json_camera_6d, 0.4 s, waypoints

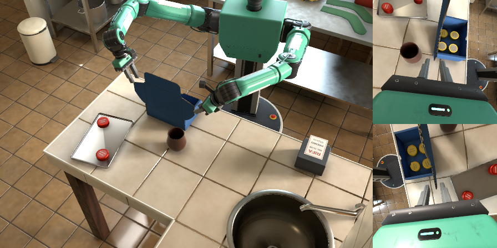R -237 -209 1760, 34 75 57, -51 65 -56, 27. L 53 -66 1663, -54 27 80, 50 -66 56, 27. Base. Camera 1404, -2 -66 -75
{"right": {"position": [-0.237, -0.209, 1.760], "rotation": [0.788, 0.100, -0.608, -0.512, 0.655, -0.556], "gripper": 0.027}, "left": {"position": [0.053, -0.066, 1.663], "rotation": [-0.679, -0.701, -0.218, 0.499, -0.658, 0.564], "gripper": 0.027}, "base": [0.000, 0.000, 0.000]}

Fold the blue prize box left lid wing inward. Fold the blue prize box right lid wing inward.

{"right": {"position": [-0.221, -0.174, 1.783], "rotation": [0.791, 0.095, -0.604, -0.505, 0.659, -0.558], "gripper": 0.018}, "left": {"position": [0.023, -0.050, 1.710], "rotation": [-0.674, -0.706, -0.219, 0.500, -0.653, 0.569], "gripper": 0.018}, "base": [0.000, 0.000, 0.000]}
